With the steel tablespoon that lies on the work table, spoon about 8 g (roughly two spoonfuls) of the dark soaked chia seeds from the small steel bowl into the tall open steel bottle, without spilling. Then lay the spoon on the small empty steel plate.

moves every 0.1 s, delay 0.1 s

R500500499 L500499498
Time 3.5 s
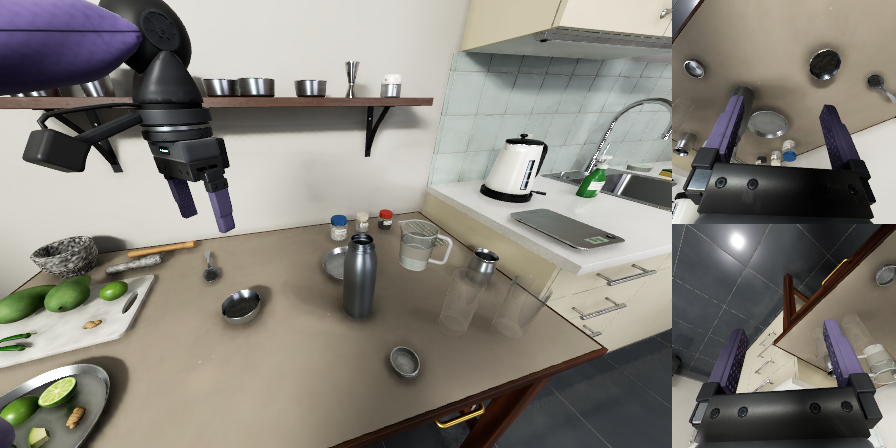C529 R585534257500600500413500550068e579500202 L459535314500600500413500549068e428500268

L498500499
L493500503502501499500
R499499498 L485500508505503499500e494504498
R499499498 L476501512508505499500e491506495
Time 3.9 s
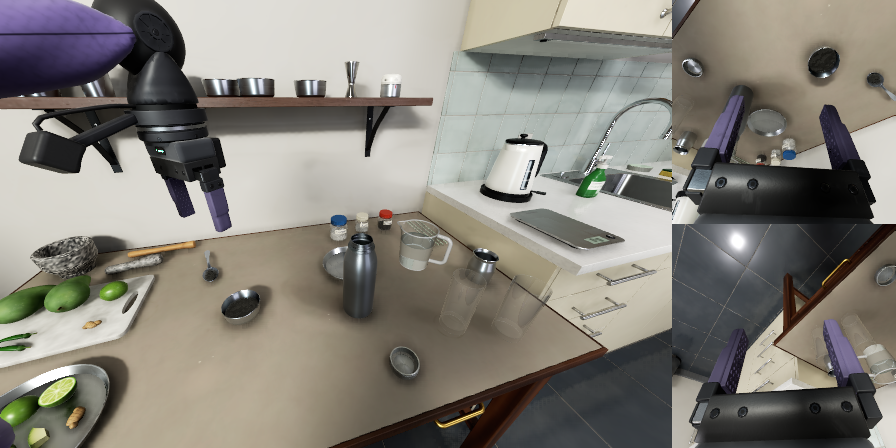C529 R585534257500600500413500550068e578500202 L456535316501600502414500550068e427501268

L466502516511507499500e486512494
L457505520513509501500e483517494
L450511522514512504500e481521494
L445517523514515506500e480525495
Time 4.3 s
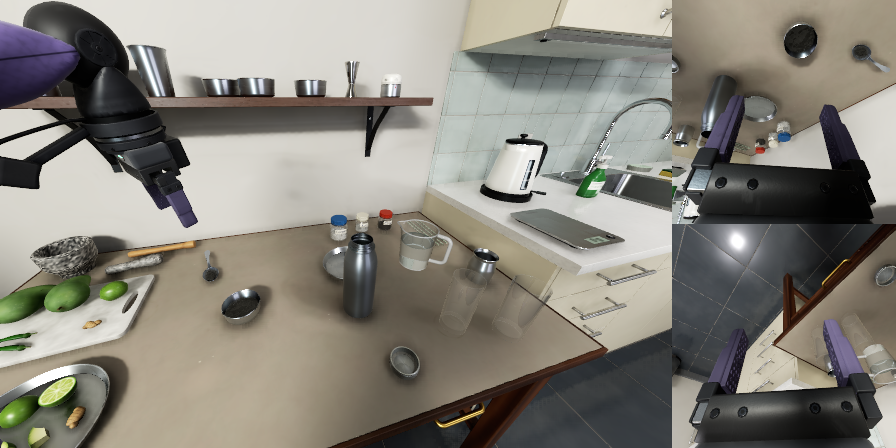C529 R585533257500600500413500550068e579500202 L440537324503598519421491560068e421506265

L443522523514517510500e482529498
L446528523512520515500e484533501
L452534524510524519500e488534506
L460536525507528523500e492534510
